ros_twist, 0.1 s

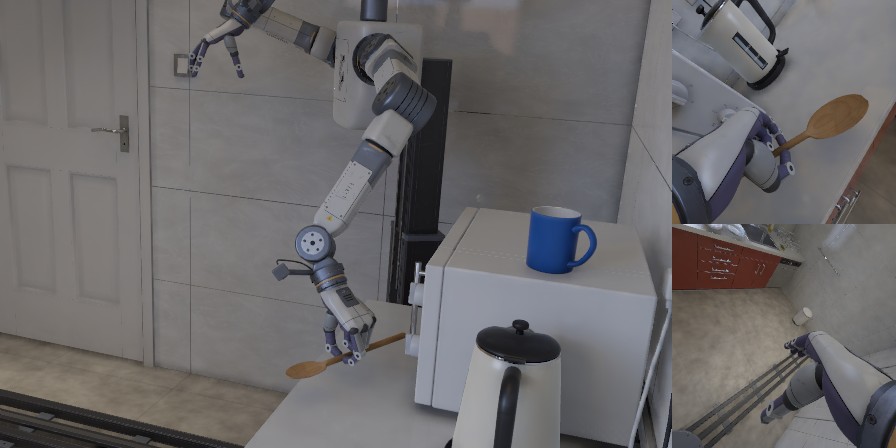R 451 0 514, 0 0 -100, 100 0 0, 96, tips 15 -12 123, 21 106 124, 4 106 125, -13 107 122, -28 104 102. L 253 728 49, 0 0 -100, 54 -84 0, 1, tips 18 -34 106, 19 -56 108, 6 -45 64, -10 -42 58, -22 -41 52. Base. Camera 538 1905 636, -21 -94 -26, -98 20 5

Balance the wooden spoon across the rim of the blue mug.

right_twist: {linear: {x: 0.000, y: 0.000, z: 0.000}, angular: {x: 0.00, y: 0.00, z: 0.00}}
right_gripper: {position: 0.096}
right_thumb: {thumb_x: 0.000, thumb_y: 0.000, thumb_z: 0.000}
right_index: {index_x: 0.000, index_y: 0.000, index_z: 0.000}
right_middle: {middle_x: 0.000, middle_y: 0.000, middle_z: 0.000}
right_ring: {ring_x: 0.000, ring_y: 0.000, ring_z: 0.000}
right_little: {little_x: 0.000, little_y: 0.000, little_z: 0.000}
left_twist: {linear: {x: 0.013, y: -0.007, z: 0.207}, angular: {x: 0.00, y: 0.00, z: 0.00}}
left_gripper: {position: 0.000}
left_thumb: {thumb_x: 0.000, thumb_y: 0.000, thumb_z: 0.000}
left_index: {index_x: 0.000, index_y: 0.000, index_z: 0.000}
left_middle: {middle_x: 0.000, middle_y: 0.000, middle_z: 0.000}
left_ring: {ring_x: 0.000, ring_y: 0.000, ring_z: 0.000}
left_little: {little_x: 0.000, little_y: 0.000, little_z: 0.000}
cmd_vel: {linear: {x: 0.000, y: 0.000}, angular: {z: 0.00}}
